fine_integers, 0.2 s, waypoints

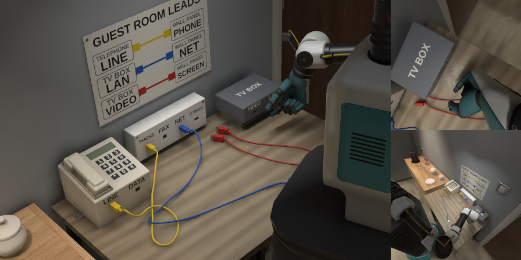R 407 -474 82, 49 65 -57, -12 -60 -79, 12, tips 15 28 124, 15 66 125, 7 43 74, -10 40 66, -21 39 59. Base. Camera -204 886 1070, 44 -69 -57, -86 -50 -7
40714,-47408,8247,-21900,4202,-5123,1163,1499,2782,12395,1488,6568,12545,659,4321,7373,-962,3993,6613,-2146,3874,5940,0,0,0

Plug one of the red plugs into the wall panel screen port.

42888,-44804,7754,-24060,1938,-6565,1203,1454,2714,12465,1478,6620,12520,651,4322,7384,-967,3988,6556,-2128,3869,5939,-5,4,4
